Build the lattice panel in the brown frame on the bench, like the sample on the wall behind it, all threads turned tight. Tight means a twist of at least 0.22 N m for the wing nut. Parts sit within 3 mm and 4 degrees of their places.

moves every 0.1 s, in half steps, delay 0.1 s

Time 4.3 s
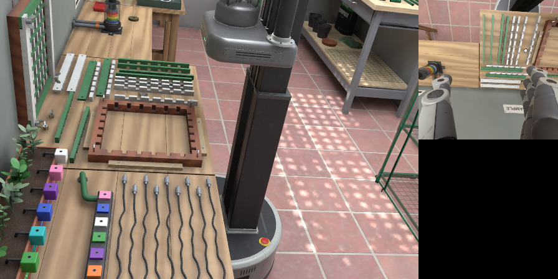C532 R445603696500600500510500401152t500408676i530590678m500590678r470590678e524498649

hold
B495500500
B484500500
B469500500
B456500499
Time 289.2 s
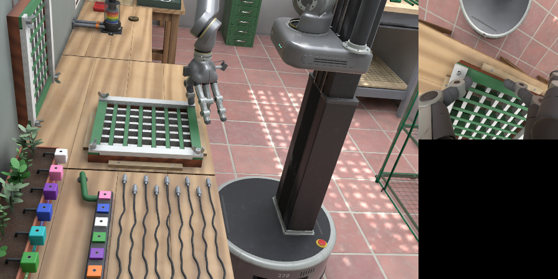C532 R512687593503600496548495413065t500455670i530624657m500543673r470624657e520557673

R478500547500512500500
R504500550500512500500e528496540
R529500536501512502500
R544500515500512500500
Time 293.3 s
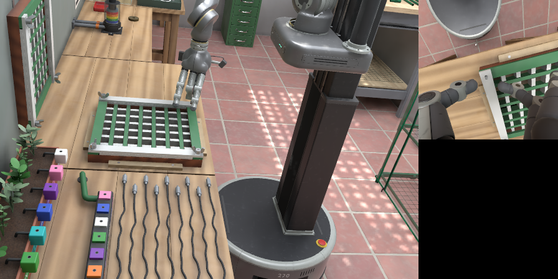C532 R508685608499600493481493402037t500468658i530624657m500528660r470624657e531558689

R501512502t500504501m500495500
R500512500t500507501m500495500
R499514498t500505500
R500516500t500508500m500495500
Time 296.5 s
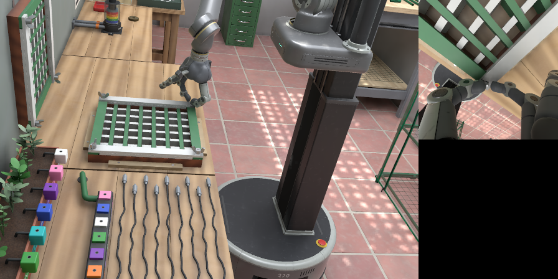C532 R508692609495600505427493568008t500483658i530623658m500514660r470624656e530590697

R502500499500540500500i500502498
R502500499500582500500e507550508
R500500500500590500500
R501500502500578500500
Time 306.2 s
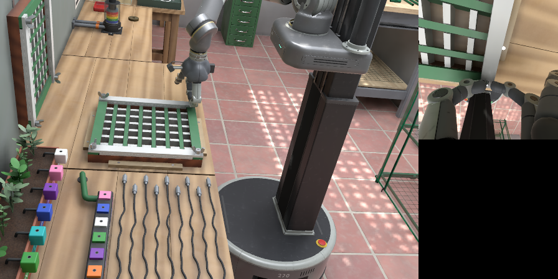C532 R508692610499600506483494598008t500484658i530623659m500514660r470625657e534604699

hold
R500500500
R500500500500500500500
hold
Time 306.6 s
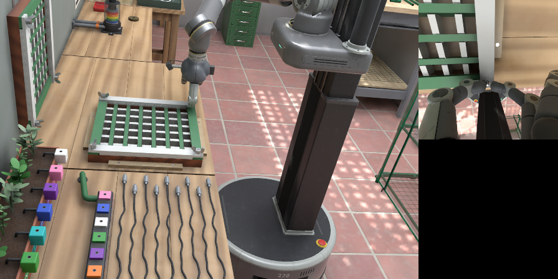C532 R508692610500600507497493600008t500484658i530623659m500514660r470625657e534607699

R500500500500504500500
R500498500500534500500
R500500500500564500500
R500500500500572500500e515546499
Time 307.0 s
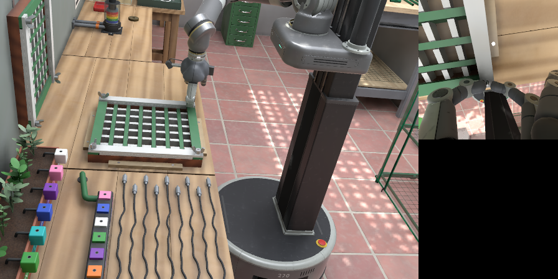C532 R508692610502600507515493599008t500484658i530623659m500514660r470625657e535609699

R502500499500564500500
R502500499500538500500
R500500500
hold
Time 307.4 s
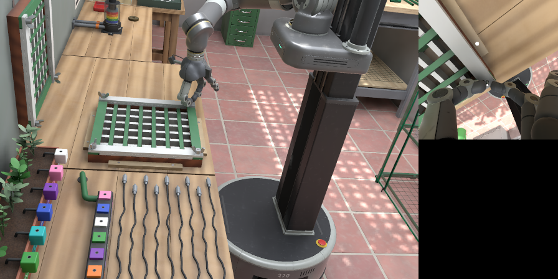C532 R508692609504600505551493586008t500484658i530623659m500514660r470625657e538617699

hold
R500500500501514502500
R500500500501526502500
R502500499500518500500
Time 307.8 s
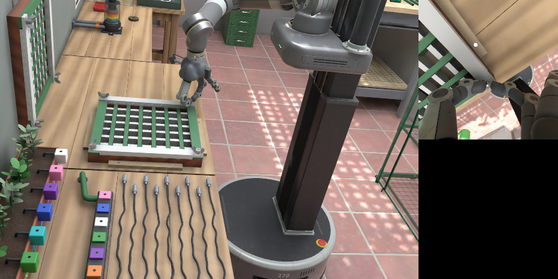C532 R508692609504600506557493582008t500484658i530623659m500514660r470625657e538618699

hold
R500500500500502500500
hold
hold
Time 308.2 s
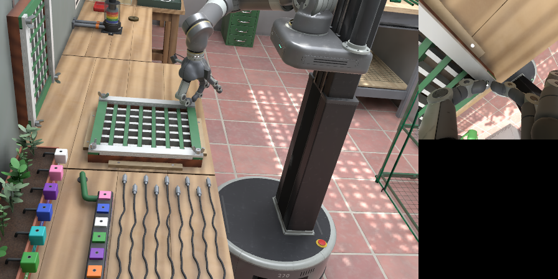C532 R508692609504600505562493578008t500484658i530623659m500514660r470625657e538619699

R500500500500488500500t500496500m500504500
R500500500500476500500t500494500m500506500e495490498
R500494500500476500500
R500488500500482500500
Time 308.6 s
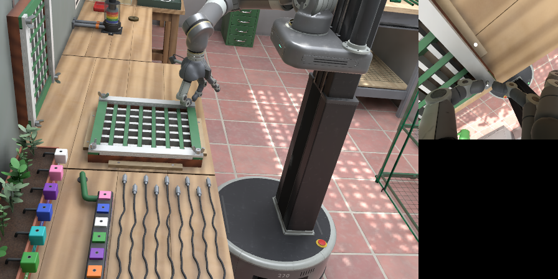C532 R508692609504600506553493585015t500480658i530623659m500518660r470625657e538618699

R500476500500488500500
R500466500500492500500
R500470500500486500500t500499500
R500480500500478500500
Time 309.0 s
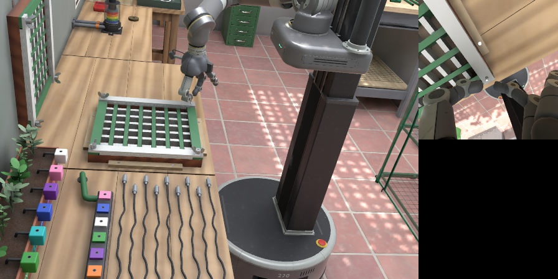C532 R508686610503600506544493589019t500478658i530623659m500520660r470625657e537613699

R500490500501460497500e491478499
R500496500500442500500
R499500498500432500500
R502500499500428500500
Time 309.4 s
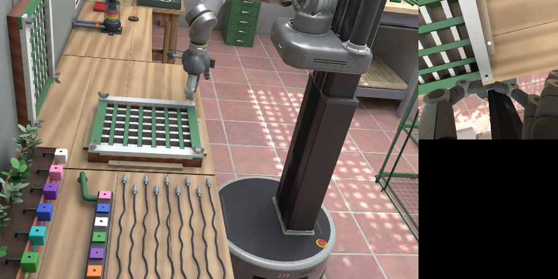C532 R508684609500600507510493599020t500477658i530623659m500520660r470625657e535607699

R500500500500428500500e493460498
R500500500500428500500
R500500500499428498500
R500498500499428498500e501466504
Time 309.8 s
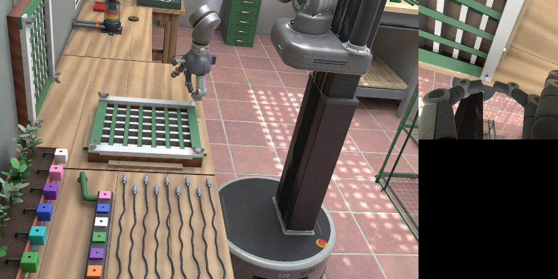C532 R508684609497600507455493589020t500477658i530623659m500520660r470625657e533597699

R500498500500428500500
R500500500500428500500
R500500500500428500500e503466503
R500500500498428501500
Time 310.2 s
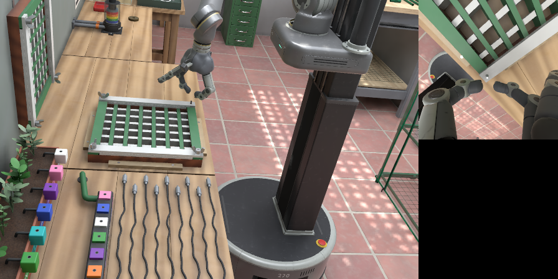C532 R508684609494600504414493550020t500477658i530623659m500520660r470625657e532588699

R500500500498428501500
R500500500500428500500e505470502
R499498498500428500500
R500500500499428498500
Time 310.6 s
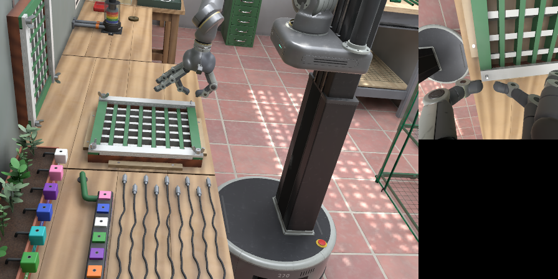C532 R508684609493600500400493496020t500477658i530623659m500520660r470625657e533581699

R500500500499428498500e503470497
R500498500500428500500
R498498501500432500500e503474497
R500500500500438500500
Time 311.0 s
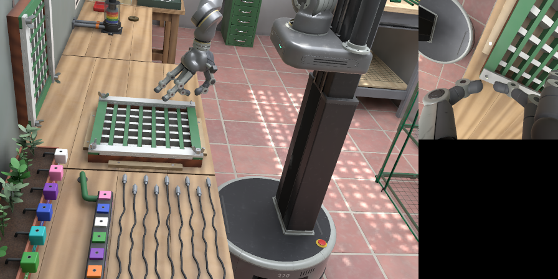C532 R508684609494600496418493443020t500477658i530623659m500520660r470625657e534574698

R500500500500454500500
R500500500500470500500
R498500501500486500500
hold
